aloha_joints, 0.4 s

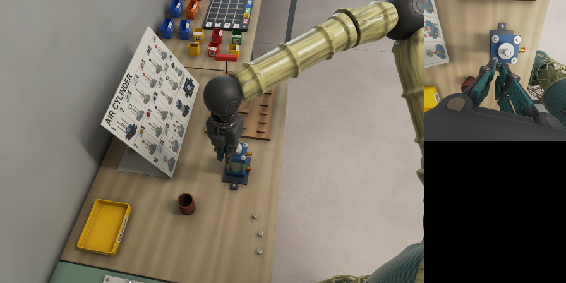R joints 136 39 61 108 -56 -84 -36, 653 -130 166, -1 0 -100, -100 -7 1, 11. Torso joints 452. Base. Camera 403 276 921, 33 -46 -83, -86 -51 -7
[2.372, 0.676, 1.071, 1.890, -0.975, -1.458, -0.622, 0.10, 0.452, 0.000, 0.000, 0.000]

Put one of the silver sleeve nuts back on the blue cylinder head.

[2.347, 0.680, 1.061, 1.902, -1.001, -1.432, -0.678, 0.00, 0.452, 0.000, 0.000, 0.000]
